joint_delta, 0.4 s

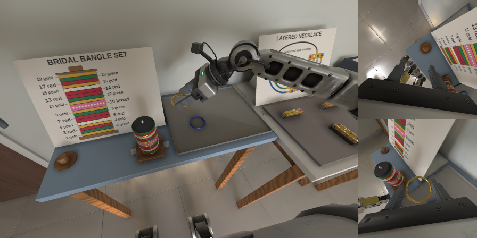R joints 69 54 -69 113 -89 55 -15, 461 -93 165, 26 65 -71, 93 -37 0, 67. L joints 127 78 -112 115 -77 100 -98, 357 354 227, 0 0 -100, 70 -71 0, 60. Torso joints 382. Base. Head -11 48. Camera 117 -16 453, 65 -13 -75, -20 -98 0

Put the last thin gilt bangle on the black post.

R536394468551450514588495 L501500500500500500500500 B500500500
